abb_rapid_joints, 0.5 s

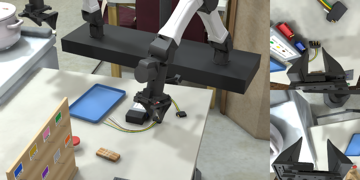R joints -16 5 95 78 89 -12, 309 -377 192, 3 1 -100, 7 100 2, 75. L joints 12 36 92 36 90 2, 482 209 27, 28 -5 -96, 18 98 0, 42. Camera 1589 725 889, -75 -41 -53, -47 88 -2
T_ROB_R: MoveAbsJ [-16.0,5.3,95.1,77.9,88.7,-11.9], vmax, fine, tool0;
T_ROB_R: g_MoveTo 75.0;
T_ROB_L: MoveAbsJ [12.2,35.5,91.8,36.2,90.5,1.6], vmax, fine, tool0;
T_ROB_L: g_MoveTo 42.0;

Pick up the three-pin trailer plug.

T_ROB_L: MoveAbsJ [12.0,35.9,92.0,35.7,90.5,1.6], vmax, fine, tool0;
T_ROB_L: g_MoveTo 42.2;
